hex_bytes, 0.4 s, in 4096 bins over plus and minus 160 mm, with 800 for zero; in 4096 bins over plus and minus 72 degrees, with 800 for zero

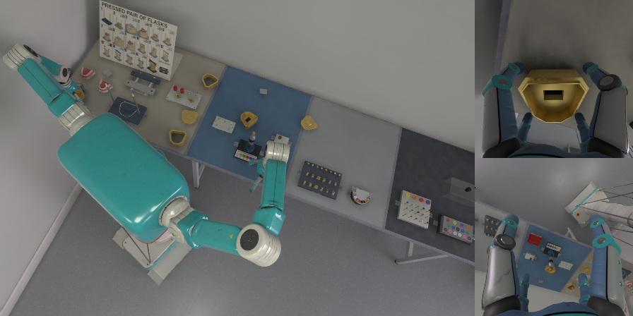R 209 1137 407, 0 100 0, -75 0 66, 126, tips 0 -73 123, 72 0 123, 0 72 123, -72 0 123. L -700 1548 954, 2 100 -1, 65 0 76, 112, tips 0 63 123, 62 0 123, 0 -62 123, -62 0 123. Base. Camera 2419, 9 92 38, 100 -10 0

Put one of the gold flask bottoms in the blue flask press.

80080080080080080000080080080080080080080080080080080080080080080080080080048380075880075D8008028008A28028A3800802800800801
